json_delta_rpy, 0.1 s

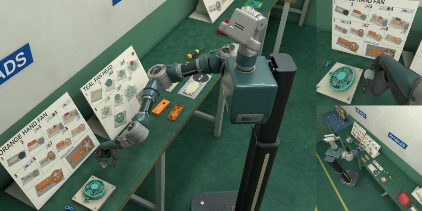R 622 116 72, 29 43 -86, 83 -56 -1, 18, tips 17 24 107, 17 68 108, 7 45 63, -10 43 55, -22 41 51. Base. Camera 419 1184 1337, -2 -75 -66, -100 3 0

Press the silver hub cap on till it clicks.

{"arm": {"position": {"x": 8.2, "y": 21.0, "z": -2.0}, "rotation": {"roll": -0.5, "pitch": 0.5, "yaw": 3.0}, "grip": 0.03}}
